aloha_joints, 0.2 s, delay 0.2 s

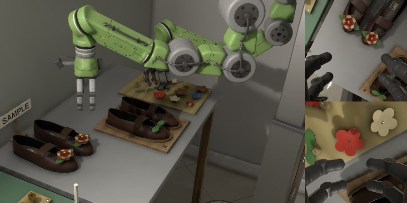R joints -24 -2 38 72 139 129 -1, 475 4 67, 3 11 -99, -94 34 1, 29, tips 18 -23 130, 18 22 131, -18 23 131, -18 -22 131. L joints 39 -5 87 34 112 157 -155, 430 481 240, 0 0 -100, 67 -75 0, 77, tips 18 47 147, 18 -47 147, -18 -47 147, -18 47 147. Torso joints 769. Base. Camera -336 1298 883, 46 -73 -50, -82 -56 6
[0.680, -0.086, 1.523, 0.592, 1.961, 2.734, -2.701, 0.61, 0.018, 0.047, 0.147, 0.018, -0.047, 0.147, -0.018, -0.047, 0.147, -0.018, 0.047, 0.147, -0.418, -0.041, 0.661, 1.252, 2.424, 2.257, -0.022, 0.23, 0.018, -0.023, 0.130, 0.018, 0.022, 0.131, -0.018, 0.023, 0.131, -0.018, -0.022, 0.131, 0.769, 0.000, 0.000, 0.000]

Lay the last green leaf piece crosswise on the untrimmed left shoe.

[0.681, -0.087, 1.524, 0.592, 1.961, 2.735, -2.702, 0.62, 0.018, 0.047, 0.147, 0.018, -0.047, 0.147, -0.018, -0.047, 0.147, -0.018, 0.046, 0.147, -0.276, 0.150, 0.543, 1.061, 2.398, 2.167, 0.042, 0.23, 0.018, -0.023, 0.130, 0.018, 0.022, 0.131, -0.018, 0.022, 0.131, -0.018, -0.022, 0.131, 0.769, 0.000, 0.000, -0.001]
